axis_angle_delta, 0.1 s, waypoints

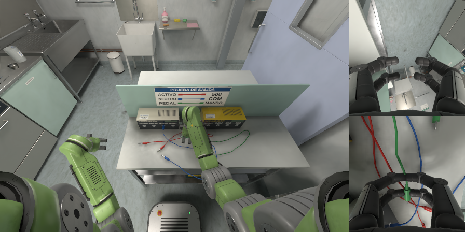R 513 -82 47, 0 0 -100, -98 22 0, 0, tips 20 -5 129, 18 4 129, -18 12 128, -18 -11 130. L 429 429 159, 48 31 -82, -8 95 31, 30, tips 19 23 131, 18 -23 131, -18 -23 131, -18 23 131. Base. Head 0 52. Camera 108 1 807, 61 0 -79, 0 -100 0

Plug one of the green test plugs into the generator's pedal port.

right position: 0.0 1.1 0.5; rotation: -0.01 0.07 -1.00 8.9; thumb: -0.1 2.2 -1.9; index: 0.0 -3.2 -3.1; middle: 0.0 -3.2 -2.7; ring: 0.0 3.4 -3.0
left position: 0.1 0.1 -0.1; gripper: 3.0; thumb: 0.0 0.0 0.0; index: 0.0 0.0 0.0; middle: 0.0 0.0 -0.1; ring: 0.0 0.0 -0.1
base: 0.0 0.0 0.0
head: -0.2 0.0
